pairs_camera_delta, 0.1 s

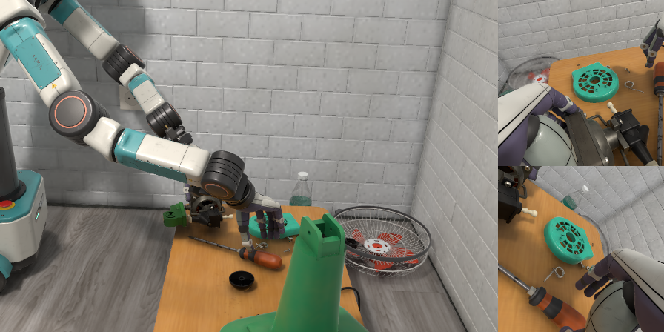R 21 162 1150, 13 94 31, 55 -33 77, 50, tips 15 15 122, 21 80 124, 4 80 123, -13 80 120, -27 82 106. L -109 75 1320, 0 100 -7, -97 -1 -25, 72, tips 15 -4 123, 21 -92 122, 4 -91 123, -12 -90 120, -28 -85 106. Camera 951, 4 -91 -41

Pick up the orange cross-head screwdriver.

R: position x=+0 y=+1 z=+1 rotation rx=+0.0 ry=+0.1 rz=+0.0 thumb thumb_x=+0 thumb_y=+0 thumb_z=+0 middle middle_x=+0 middle_y=+0 middle_z=+0 ring ring_x=+0 ring_y=+0 ring_z=+0 little little_x=+0 little_y=-1 little_z=+0 | L: position x=-1 y=+1 z=+1 rotation rx=+0.1 ry=+0.2 rz=-0.2 grip=-15 thumb thumb_x=-1 thumb_y=-47 thumb_z=-14 index index_x=-1 index_y=+32 index_z=-1 middle middle_x=+1 middle_y=+16 middle_z=-2 ring ring_x=+0 ring_y=+7 ring_z=+0 little little_x=+0 little_y=+0 little_z=+0
